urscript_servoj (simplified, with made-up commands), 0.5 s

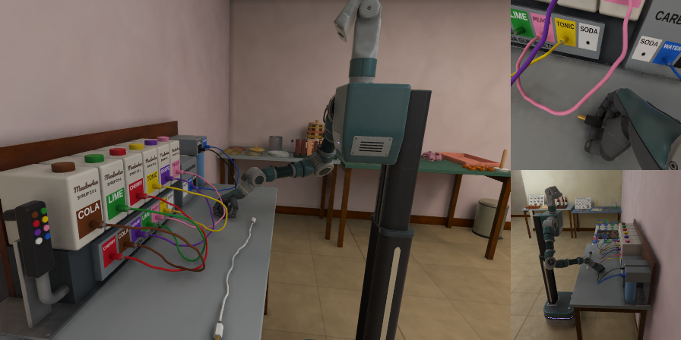R joints 5 43 -29 103 31 -41 52, 502 -165 817, 7 44 -89, 99 -16 0, 9, tips 18 29 106, 18 64 108, 6 43 74, -10 40 66, -21 39 60. Torso joints 781. Base. Camera 266 897 1290, 10 -97 -23, -99 -11 3
servoj([0.0827, 0.7498, -0.4987, 1.7912, 0.5389, -0.7165, 0.9108])
rq_move(230)
set_thumb([0.018, 0.029, 0.106])
set_index([0.018, 0.064, 0.108])
set_middle([0.006, 0.043, 0.074])
set_ring([-0.010, 0.040, 0.066])
set_little([-0.021, 0.039, 0.060])
set_torso([0.781])
set_base([0.000, 0.000, 0.0000])

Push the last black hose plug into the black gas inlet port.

rq_move(255)
set_thumb([0.019, 0.037, 0.103])
set_index([0.019, 0.052, 0.104])
set_ring([-0.010, 0.040, 0.065])
set_little([-0.021, 0.039, 0.059])
set_base([0.000, 0.000, 0.0002])
